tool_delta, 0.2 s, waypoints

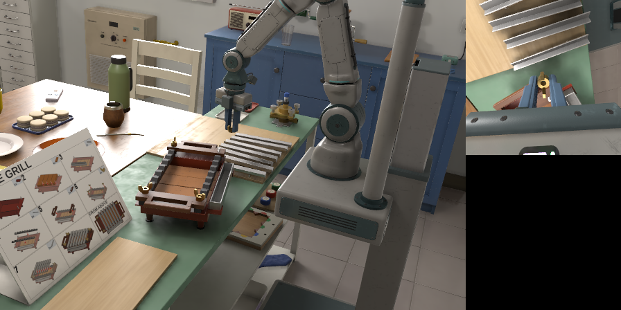R 43 629 1544, 1 100 0, 81 0 -59, 18. Base. Camera 802, 3 43 90, 100 -7 0

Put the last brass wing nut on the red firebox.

R460504504499499480483 B500500500
